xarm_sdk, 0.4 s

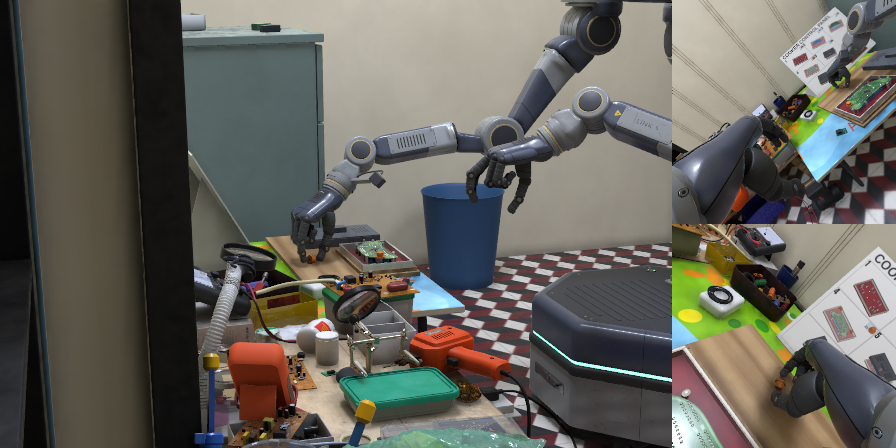R 704 -172 350, 11 4 -99, 91 39 12, 13, tips 15 27 124, 15 67 126, 6 43 72, -10 40 65, -21 39 58. L 430 132 508, 30 -7 -95, -93 20 -31, 57, tips 15 -10 124, 23 -83 125, 6 -83 125, -10 -41 66, -21 -39 59. Base. Camera 1129 1888 903, -22 -95 -23, -97 23 -2
right.set_servo_cartesian([704.1, -171.8, 349.7, 173.1, 0.2, 113.0])
right.set_gripper_position(113)
right.move_thumb(14.9, 27.1, 124.4)
right.move_index(15.0, 67.0, 125.9)
right.move_middle(6.5, 42.7, 72.1)
right.move_ring(-9.5, 40.0, 64.6)
right.move_little(-21.4, 39.0, 58.1)
left.set_servo_cartesian([430.1, 131.7, 507.8, -162.0, -0.3, -102.1])
left.set_gripper_position(508)
left.move_thumb(15.1, -10.3, 124.2)
left.move_index(23.5, -82.6, 125.1)
left.move_middle(6.4, -82.7, 124.9)
left.move_ring(-9.5, -40.5, 65.7)
left.move_little(-21.0, -39.2, 59.3)
base.move(0.0, 0.0, 0.0)

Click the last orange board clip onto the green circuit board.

right.set_servo_cartesian([704.6, -171.9, 361.3, 173.1, 0.2, 113.0])
right.set_gripper_position(116)
right.move_thumb(15.3, 26.7, 124.5)
right.move_index(15.0, 66.8, 124.8)
right.move_middle(6.5, 43.7, 74.1)
right.move_ring(-9.6, 39.8, 65.2)
right.move_little(-21.3, 39.0, 58.4)
left.set_servo_cartesian([430.1, 131.8, 507.8, -162.0, -0.3, -102.1])
left.set_gripper_position(509)
left.move_thumb(15.0, -10.7, 124.1)
left.move_index(23.4, -82.1, 125.1)
left.move_middle(6.4, -83.1, 124.9)
left.move_ring(-9.5, -40.6, 65.4)
left.move_little(-20.8, -39.1, 59.3)
base.move(0.1, 0.2, 0.0)
